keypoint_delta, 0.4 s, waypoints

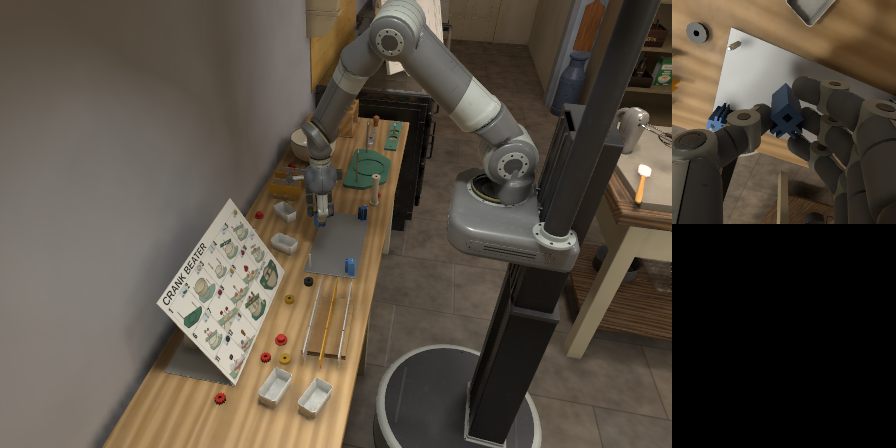R -38 868 1187, 0 100 0, -15 0 99, 19, tips 0 -21 176, 30 15 177, 0 22 179, -30 15 177. Base. Camera 1036, 1 61 79, 100 -1 0

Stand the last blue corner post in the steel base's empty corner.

R493530443508501517493501480t500505498i500501500m500490497r500501500
